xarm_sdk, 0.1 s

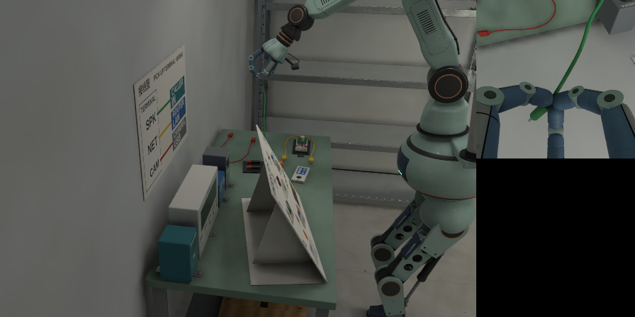R 616 -45 331, 58 10 -81, 49 75 44, 2, tips 0 -12 133, 3 3 133, -9 5 132. Base. Camera 415 1564 797, 14 -89 -44, -99 -17 1
arm.set_servo_cartesian([615.8, -45.0, 330.7, 151.2, 22.4, 134.9])
arm.set_gripper_position(13)
arm.move_thumb(0.0, -12.4, 132.5)
arm.move_index(3.2, 3.2, 133.2)
arm.move_middle(-8.8, 5.3, 131.7)
base.move(0.0, 0.0, 0.0)

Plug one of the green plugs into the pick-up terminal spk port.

arm.set_servo_cartesian([616.1, -43.1, 330.6, 151.4, 22.4, 134.9])
arm.set_gripper_position(0)
arm.move_thumb(0.0, -9.4, 130.9)
arm.move_index(-1.7, -0.9, 129.0)
arm.move_middle(-5.7, 3.3, 129.9)
base.move(2.5, 14.3, 0.0)
